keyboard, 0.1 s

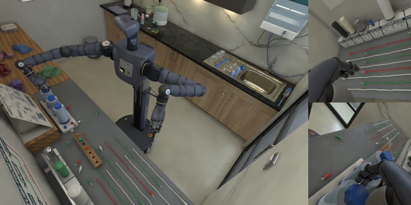R -755 1008 978, 0 100 0, 91 0 -42, 53, tips 15 13 124, 24 80 125, 6 81 126, -10 41 60, -22 40 54. L 90 868 612, 0 100 0, 25 0 97, 96, tips 15 12 123, 21 -106 124, 4 -106 125, -13 -107 122, -28 -104 102. Base. Camera 2079, 8 74 67, 99 -11 0

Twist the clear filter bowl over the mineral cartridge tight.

R> ring 0 1 3 little 0 0 2
